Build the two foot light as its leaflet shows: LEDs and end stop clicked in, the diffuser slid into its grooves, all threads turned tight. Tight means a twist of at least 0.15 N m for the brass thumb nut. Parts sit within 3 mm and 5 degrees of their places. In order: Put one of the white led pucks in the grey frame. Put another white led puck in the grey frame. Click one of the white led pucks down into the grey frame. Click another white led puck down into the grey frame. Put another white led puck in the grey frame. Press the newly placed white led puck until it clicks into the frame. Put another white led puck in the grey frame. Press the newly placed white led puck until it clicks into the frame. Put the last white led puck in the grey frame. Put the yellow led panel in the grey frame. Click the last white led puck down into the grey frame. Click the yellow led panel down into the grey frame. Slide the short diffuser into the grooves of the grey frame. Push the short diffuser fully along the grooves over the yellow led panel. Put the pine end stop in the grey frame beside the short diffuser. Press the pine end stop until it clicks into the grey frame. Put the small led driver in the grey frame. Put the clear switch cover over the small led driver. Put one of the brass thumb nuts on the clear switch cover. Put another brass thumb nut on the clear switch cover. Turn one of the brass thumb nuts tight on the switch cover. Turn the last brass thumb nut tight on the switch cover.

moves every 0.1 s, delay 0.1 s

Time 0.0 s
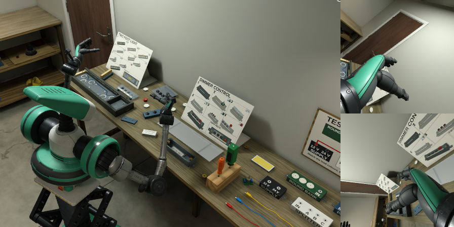C538 R494759621438489578570537561096t515488623i521606624m504606625r487607622l472604602e491813506 L396715680583486554556512418096t515512623i521394624m504394625r487393622l472396602e344806624

hold
R499496499e504492494 L499496499e512500496
R499488499e510476486 L499488498e530496489
R500479498e512462482 L499479497e540488483
R500474498501500500500e510457483 L500474497e541481480
R500474499e508458486 L500474499e538477480
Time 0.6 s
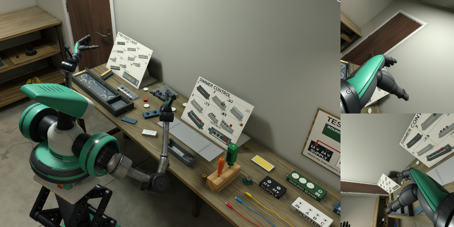C538 R494753621438488578570537561096t515488623i521606624m504606625r487607622l472604602e495804502 L396708679583486554556512418096t515512623i521394624m504394625r487393622l472396602e355803621

R500477500e507461488 L500478501e534477480
R500484501499500500500e504466489 L501485503e529480478
R501492502e502473490 L502493503e526486477
R501499501e502485493 L502499502e519493484
Le509499494
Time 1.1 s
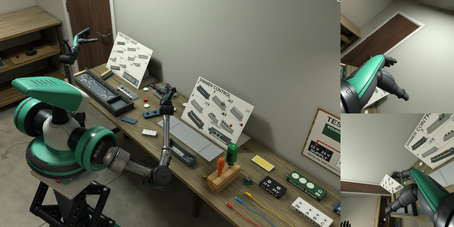C538 R494744621438488578570537561096t515488623i521606624m504606625r487607622l472604602e498785496 L396700680583486554556512418096t515512623i521394624m504394625r487393622l472396602e372792610

hold
hold
hold
R501498499500500501500
R506499497500501503500
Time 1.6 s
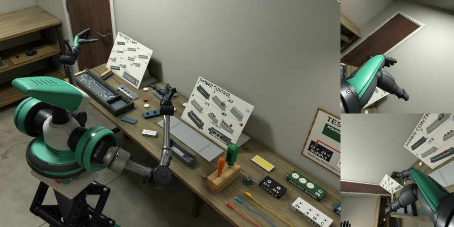C538 R494745621438489578570537561096t515488623i521606624m504606625r487607622l472604602e498784495 L396700680583486554556512418096t515512623i521394624m504394625r487393622l472396602e375792608

R515500493501503508500e501496490
R526500489502506515500e502491482
R537498483503508521500e502488476
R547496477504509526500e501483472
R555493472506511530500e501478469
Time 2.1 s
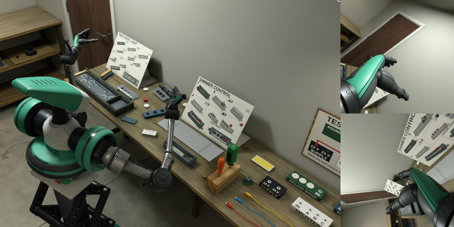C538 R508744615451472583564553556096t515488623i521606624m504606625r487607622l472604602e499781488 L396700680583486554556512418096t515512623i521394624m504394625r487393622l472396602e375792608

R560487468509513533500e501471467
R563482465512514535500e501464469
R563474463515514536500e501456473
R560467465518514536500e500450477
R554461470521512535500e501446486
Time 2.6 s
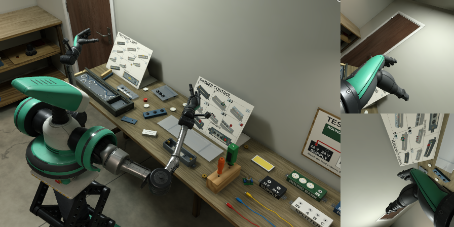C538 R543733597501439579536574557096t515488623i521606624m504606625r487607622l472604602e499764471 L396700680583486554556512418096t515512623i521394624m504394625r487393622l472396602e374791608

R546455478525510534500
R537454488527507533500
R526455500529504531500
R516460513529501530500
R507467523529498529500e500455534
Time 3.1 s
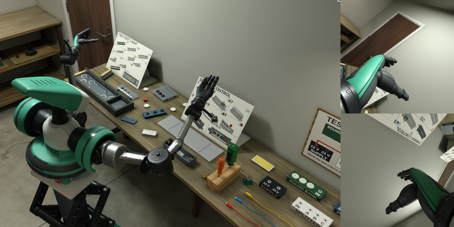C538 R565709589553426542504552585096t515488623i521606624m504606625r487607622l472604602e500736472 L396700680583486554556512418096t515512623i521394624m504394625r487393622l472396602e375791608

R499477530528496527500e500463540
R493485534526495525500e499471540
R489493536524494523500e498479540
R487499534521494520500e498485537
R487505531517495517500e498491532
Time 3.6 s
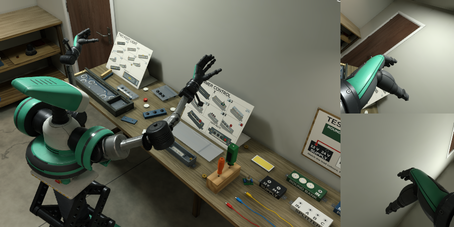C538 R564700605582445516483502598096t515488623i521606624m504606625r487607622l472604602e499717492 L396700680583486554556512418096t515512623i521394624m504394625r487393622l472396602e375791608

R488505525514496513500e498494526
R490506518510497510500e498497519
R494503510505498506500
R498501503502499502500
hold
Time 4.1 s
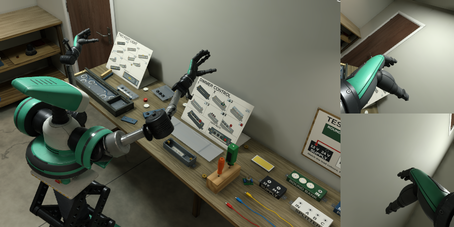C538 R560704615591460512479480596096t515488623i521606624m504606625r487607622l472604602e498714505 L396700680583486554556512418096t515512623i521394624m504394625r487393622l472396602e375791608

hold
hold
R499500500
hold
hold
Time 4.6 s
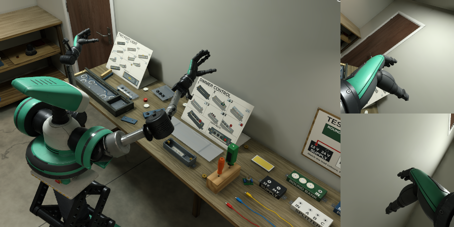C538 R559703615591459512479480596096t515488623i521606624m504606625r487607622l472604602e498714505 L396700680583486554556512418096t515512623i521394624m504394625r487393622l472396602e375791608

R501498498
R501496496499501498500
R502494493499501497500
R503493489499502496500e498496493
R504491486499502494500e498496490
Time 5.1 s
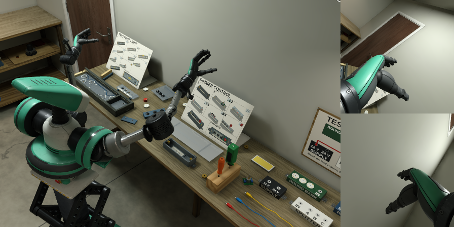C538 R560702613589457511479481596096t515488623i521606624m504606625r487607622l472604602e498714504 L396700680583486554556512418096t515512623i521394624m504394625r487393622l472396602e375791608

R503488483499502493500e498497488
R505488479498503492500e498498485
R505487477498504491500e498498483
R505486474498504491500e498498481
R504487472497505490500e497499479
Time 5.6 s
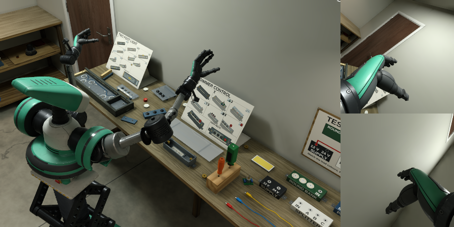C538 R562695603583445508482487598096t515488623i521606624m504606625r487607622l472604602e497713497 L396700680583486554556512418096t515512623i521394624m504394625r487393622l472396602e375791608

R504489470497505489500e497501478
R503490469497505489500e497503477
R502492468497505489500e496504475
R501495468496505488500e496506475
R499497469496504488500e497509475
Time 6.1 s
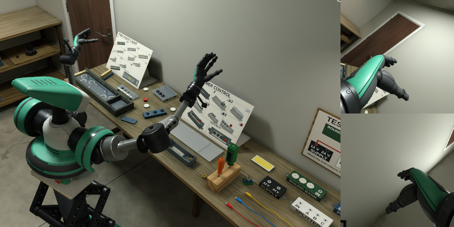C538 R563690586571429505489496599096t515488623i521606624m504606625r487607622l472604602e496714484 L396700680583486554556512418096t515512623i521394624m504394625r487393622l472396602e375792608

R496500471497504489500e497512475
R494504473497503489500e497514476
R491507477497503489500e498517477
R490509481497502489500e498519479
R492512484496502491500e499521482
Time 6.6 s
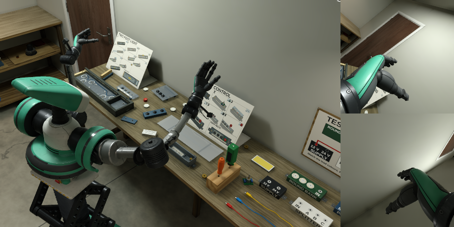C538 R560691572555417507494504600096t515488623i521606624m504606625r487607622l472604602e494720471 L396700680583486554556512418096t515512623i521394624m504394625r487393622l472396602e375791608

R499513486495503493500e500524484
R509513488493505496500e501525487
R519516491490506499500e502526490
R525518495489507502500e504526495
R526519499490506504500e505526499
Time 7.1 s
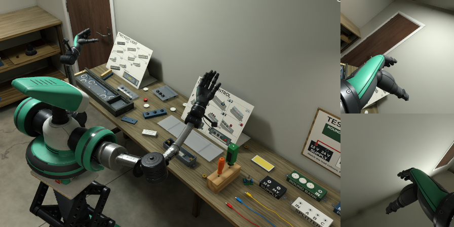C538 R564699566548414515503519598096t515488623i521606624m504606625r487607622l472604602e494733463 L396700680583486554556512418096t515512623i521394624m504394625r487393622l472396602e375792608

R525519505494502509500e509528507
R524513513503496518500e513530515
R520501523518487530500e517532527
R513486528536477542500e518528536
R505472524552471548500e515519538
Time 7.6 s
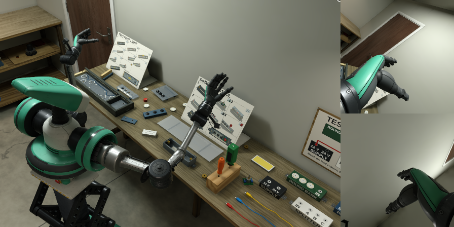C538 R577705573574434515487507599096t515488623i521606624m504606625r487607622l472604602e500749469 L396700680583486554556512418096t515512623i521394624m504394625r487393622l472396602e375791608

R500468514559471547500e511510533
R499472505559473543500e507503525
R501476501560475542500e506500525
R506485502559479543500e506500530
R511501508547487543500e505501533
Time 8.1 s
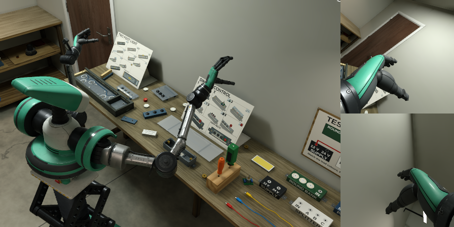C538 R579693580597496523488407535096t515488623i521606624m504606625r487607622l472604602e505754486 L396700680583486554556512418096t515512623i521394624m504394625r487393622l472396602e375791608

R513520517526495539500
R511535524507499536500
R504544530494498534500
R493548534488493532500e499500532
R482548538485488529500e497503530
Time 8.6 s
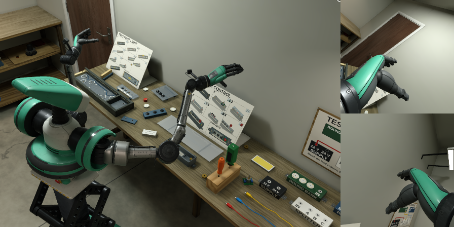C538 R582710592578552535552415510096t515488623i521606624m504606625r487607622l472604602e507753504 L396700680583486554556512418096t515512623i521394624m504394625r487393622l472396602e375791608

R471545541484484527500e496501530
R462539541484480525500e495498528
R454534539484477522500e494498526
R449527536486474519500
R445522532487472517500
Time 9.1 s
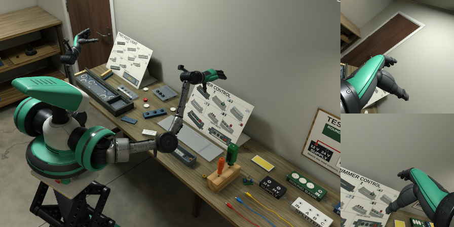C538 R561733613533589532571454553096t515488623i521606624m504606625r487607622l472604602e504753519 L396700680583486554556512418096t515512623i521394624m504394625r487393622l472396602e375791608

R443516528489471515500
R444510524491471512500
R446507519493472510500
R448503515495473509500
R451500511496474508500
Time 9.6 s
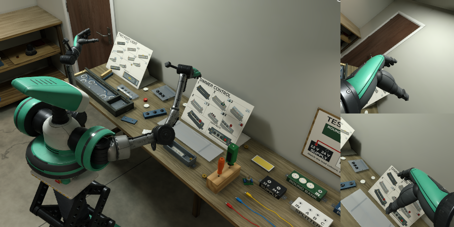C538 R530741626497597522540481590096t515488623i521606624m504606625r487607622l472604602e500752531 L396700680583486554556512418096t515512623i521394624m504394625r487393622l472396602e375791608

R456498507497475507500
R461496505499478505500
R466496503500481504500e496497508
R472496502500483504500e496496507
R477496500500486503500e496497508
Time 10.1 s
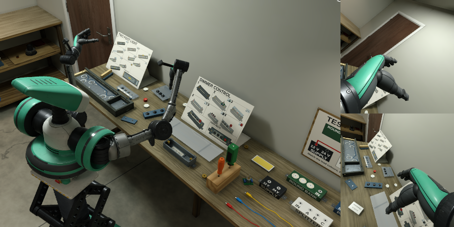C538 R507740629480597513502487599096t515488623i521606624m504606625r487607622l472604602e497750538 L396700680583486554556512418096t515512623i521394624m504394625r487393622l472396602e375791608

R482496500500489503500e497496505
R487497500500492502500e498497503
R492498500500495501500
hold
hold
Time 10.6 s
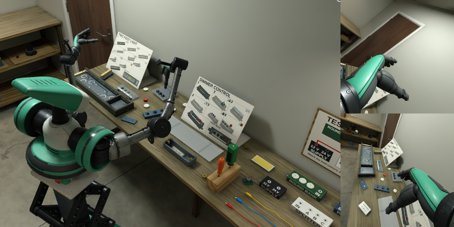C538 R500738629474596510486487598096t515488623i521606624m504606625r487607622l472604602e495749541 L396700680583486554556512418096t515512623i521394624m504394625r487393622l472396602e375792608

hold
R500499499 L500499499
L506494496502502502500
L518485490506506505500e496493507
L533476482510510508500e491489514
L548470473514513512500e487483520
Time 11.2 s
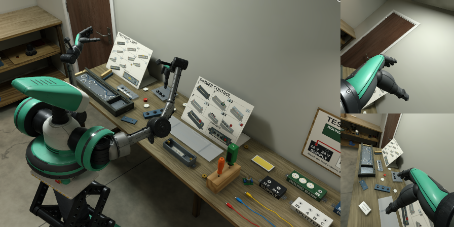C538 R500738628474596510486487598096t515488623i521606624m504606625r487607622l472604602e495749541 L402696677586488549550519416096t515512623i521394624m504394625r487393622l472396602e374790610

L560470465517516517500e484478525
L567477459518518521500e479472528
R500500500 L568490459517519525500e474467528
L565505464516518528500e469464527
L555521475513516529500e465462525
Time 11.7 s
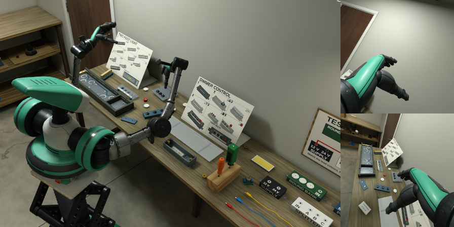C538 R500738628474596510486487598096t515488623i521606624m504606625r487607622l472604602e495749541 L436686657597513519509556417096t515512623i521394624m504394625r487393622l472396602e365777623

L542534491509512529500e463462521
L526541507505509527500e461462516
L511542520501505524500e461464511
L497540529497502520500e463469506
L487534532495500516500e468473503
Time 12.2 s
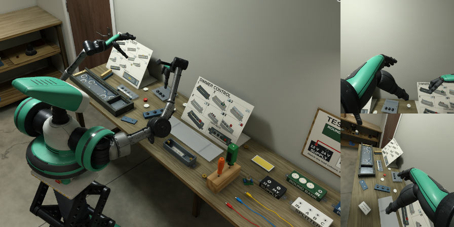C538 R500738629474596510486487598096t515488623i521606624m504606625r487607622l472604602e495749541 L451708658582556506467557425096t515512623i521394624m504394625r487393622l472396602e346758632

L482526531495499512500e471480500
L482520526496498509500e478486499
L487511517497498505500e486489499
L493507509498499503500e494494500
hold
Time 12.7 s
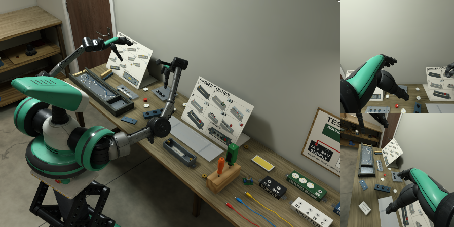C538 R500738629474596510486487598096t515488623i521606624m504606625r487607622l472604602e495749541 L443720671572570503460545420096t515512623i521394624m504394625r487393622l472396602e332748632

hold
hold
hold
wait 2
L499500501500500501500
L497501505501500504500
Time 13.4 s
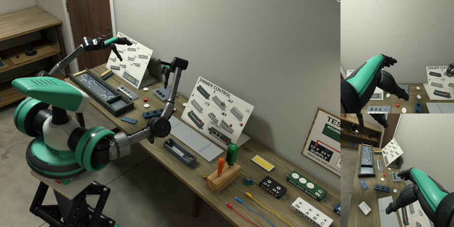C538 R500738629474596510486487598096t515488623i521606624m504606625r487607622l472604602e495749541 L443720671571570503460544420096t515512623i521394624m504394625r487393622l472396602e332747632

L494503509502501508500e506501500
L490507513503504512500e512503501
L487512515503507516500e515503501
L485516514502511518500e518502501
L484518509501515519500e518501500
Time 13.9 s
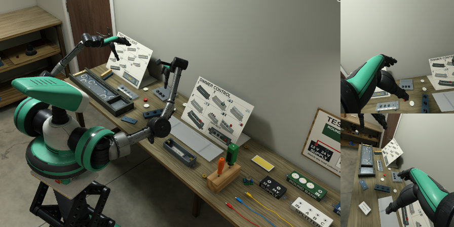C538 R500738628474596510486487598096t515488623i521606624m504606625r487607622l472604602e495749541 L438723676558581502448539424096t515512623i521394624m504394625r487393622l472396602e336748633

L483520504501519518500e518501500
L483519499501523516500e518501499
L485518495500524513500e517500499
L488516494500523509500e514500499
L491513494500520506500e511502498
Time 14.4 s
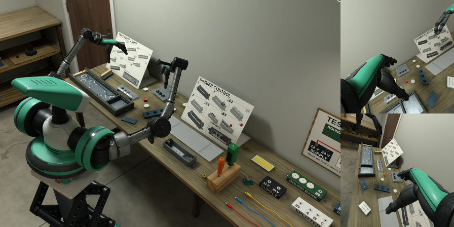C538 R500738629474596510486487598096t515488623i521606624m504606625r487607622l472604602e495749541 L428734677529595487416519450096t515512623i521394624m504394625r487393622l472396602e345748633

L494508495500514503500e508501499
L497504497500507501500
hold
hold
hold
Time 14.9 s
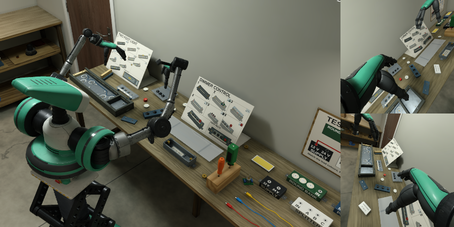C538 R500738629474596510486487598096t515488623i521606624m504606625r487607622l472604602e495749541 L425738675521596481406514470096t515512623i521394624m504394625r487393622l472396602e349749632

hold
B502500497
B507499486
B515497471
B523496457
B528495448
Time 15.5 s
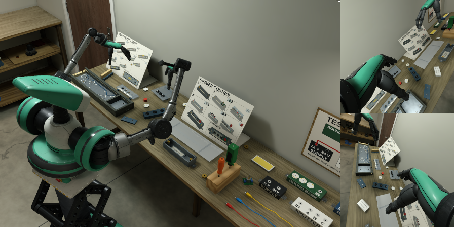C538 R507737624475596511492486599096t515488623i521606624m504606625r487607622l472604602e498749538 L435738675520596480404515475096t515512623i521394624m504394625r487393622l472396602e355749636

B530495444
B528495447
B524496455
L496497497 B517497467
B508498483
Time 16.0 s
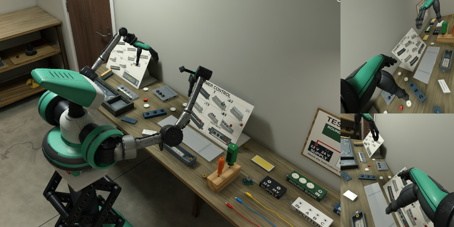C538 R536739611477596515510487599096t515488623i521606624m504606625r487607622l472604602e509749527 L475739674515596477401514493096t515512623i521394624m504394625r487393622l472396602e388749650

hold
hold
hold
hold
hold
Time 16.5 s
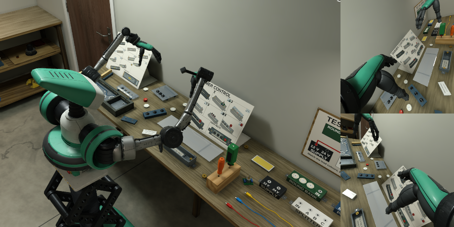C538 R537738608478596516512486598096t515488623i521606624m504606625r487607622l472604602e510749524 L477738672515596477401514495096t515512623i521394624m504394625r487393622l472396602e392749651

hold
hold
hold
hold
hold
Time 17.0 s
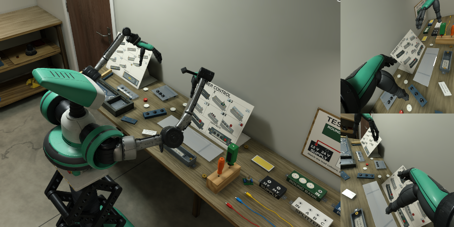C538 R537738608478596516512487598096t515488623i521606624m504606625r487607622l472604602e510749525 L477738672515596476401514495096t515512623i521394624m504394625r487393622l472396602e393749651

Lm500503500
Li498500500m500520498r500513502l500503502
Li496500500m500547483r500540494l502524507
Li495500500m502555459r502560468l506556494
Lm503537455r503549450l507559465
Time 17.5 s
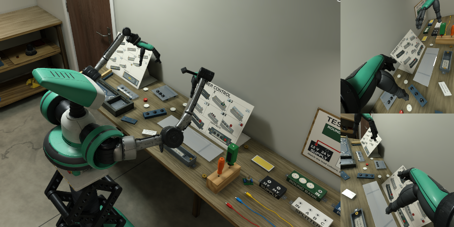C538 R538738608478596516512487598096t515488623i521606624m504606625r487607622l472604602e510749525 L478738672515596476401514495083t515512623i518394624m504432615r487425619l473413609e393749651

Li498500500m502513469r502522455l504535454
Lr501504477l501507469
Ll500499487
Lt500499500i500501500r500499497l501499495
L498508502502502499500t500494502i500507502
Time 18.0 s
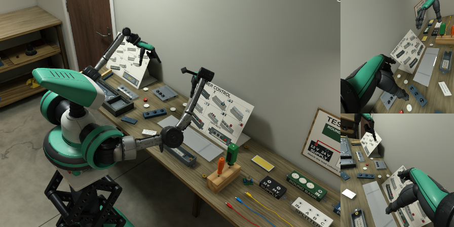C538 R537738608478596516512487598096t515488623i521606624m504606625r487607622l472604602e510749525 L478738672515596476401514494072t515512623i515395624m506456575r490460567l478461562e393749651

L497521505506505499500t500489501i500512501r500500499
L495535509509508498500t500485501i500515501
L493546512512510498500i500511500
L492552513513511498500t500490500i500511500
L492553513514512498500t500489500i500505500
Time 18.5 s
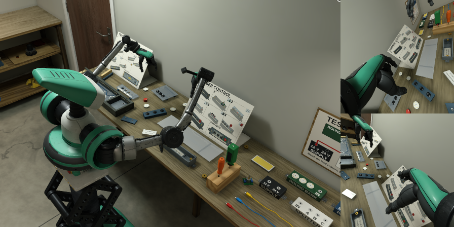C538 R537738608478596516512487598096t515488623i521606624m504606625r487607622l472604602e510749525 L475755677515598489402516510046t515496625i515413626m506456575r490460566l479461560e388758652

L492552512514512498500t500496500i500504500
L492553512514512499500t500497500i500504500
L492553513514512500500t500498500
L492553513514512501500
L492553513514512501500t500499500i500502500
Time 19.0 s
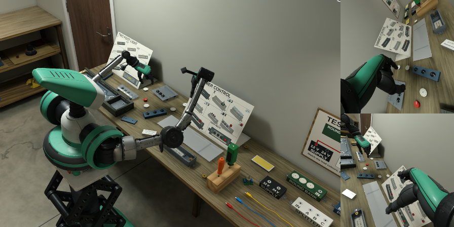C538 R537738608478596516512487598096t515488623i521606624m504606625r487607622l472604602e510749525 L471783685517598511407512535034t515488625i515420626m506456575r490460566l479461560e378772651

L492553513514511501500t500491499i500511499m500500498r500500498l500500498
L493545511512510501500t500499500i499500500m500500499r500499500l500500499e489511497
L495534508509508502500m500500501r500500501
L497520505505504501500i500494500m500500501r500500501l500500501
L499508501t500501500
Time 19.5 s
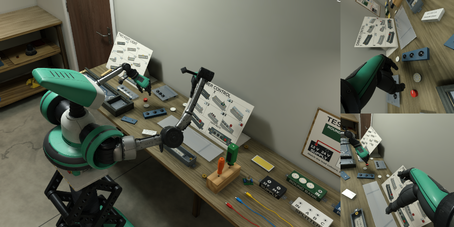C538 R537738608478596516512487598096t515488623i521606624m504606625r487607622l472604602e510749525 L467807691518594528415500553031t515485625i515422626m506456574r490460566l479461559e373780649

L500501500501500500500
hold
hold
hold
L499513500
L499527501
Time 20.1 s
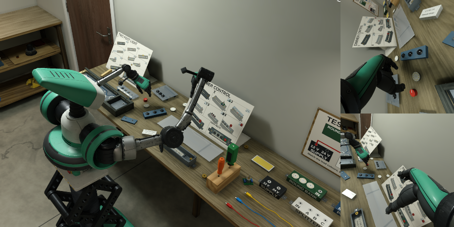C538 R537738608478596516512487598096t515488623i521606624m504606625r487607622l472604602e510749525 L467808691518594529415500553032t515486625i515421625m506456574r490460566l479461560e372780649

L499537502
L500539502500501500500
L500537501
L500531500
L500522500
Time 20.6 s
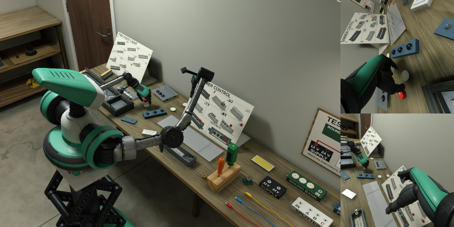C538 R537738608478596516512487598096t515488623i521606624m504606625r487607622l472604602e510749525 L467826692518594529416500554032t515486625i515421625m506456574r490460566l479461560e372786646

L500514500
hold
L499503499
hold
hold
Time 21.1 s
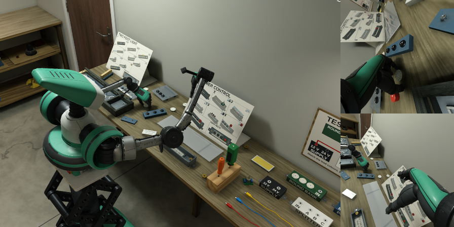C538 R537738608478596516512486598096t515488623i521606624m504606625r487607622l472604602e510749525 L467832692518594529416500554032t514486624i515421625m506456574r490460566l479461560e373788645

hold
L500500500499499500500t501497500i500503500
L501498501t501494500i500505500
hold
Lt501495500i500505500
Lt500496500i500504500
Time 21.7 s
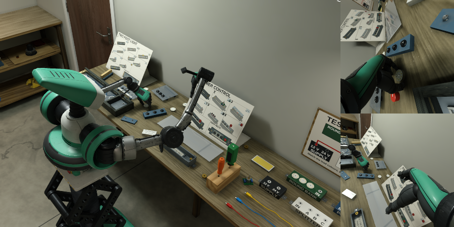C538 R537738608478596516512487598096t515488623i521606624m504606625r487607622l472604602e510749525 L467832692518594529415500553026t515481624i515425625m506456574r490460566l479461560e373788645

Lt500496500i500504500
Lt500496500i500504500
L500498499t500500499i500502500
L500494499t500496499i500504499l500500499
L499488500t501491498i501508498m500500497r500500497l500500498
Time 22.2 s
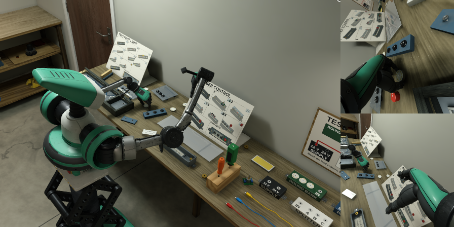C538 R537738608478596516512487598096t515488623i521606624m504606625r487607622l472604602e510749525 L467831692518594529415500553020t515478625i515428626m506456574r490460566l479461560e373788645

L499480500t501488498i501511498l501500497
L500474500m500500497r500500497
L500474500m500500497r500500497l501499497
L500477500m500500497r500500497
L500486500m500500497r500500497l500500498
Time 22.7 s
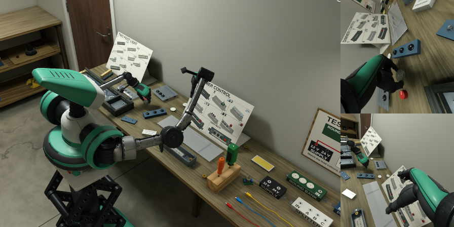C538 R537738608478596516512487598096t515488623i521606624m504606625r487607622l472604602e510749525 L467821692518594529415500553018t515476624i515430625m507456570r490460562l479460556e372785646

Lm500500497r500500497l500500498
hold
Lm500500497r500499498l500499498
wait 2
Rm500499500 Lt500489498m500499498r499499499l500499499
Ri498500500m500485500r500492501l500498501
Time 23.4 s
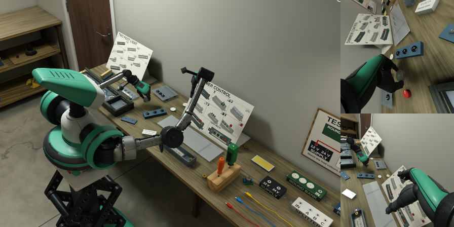C538 R537738608478596516512487598096t515488623i521606624m504606625r487607622l472604602e510749525 L467818692518594529415500553018t515476624i515430625m507456564r490459558l479459552e373784647

Ri496500500m500453485r500462496l502480507
Ri495500500m501446465r502438471l505449498 Lr500499499l500500499
Rm502461454r502449450l507439471
Ri498500500m502484466r503477453l505461452
Rr501496475l501488464
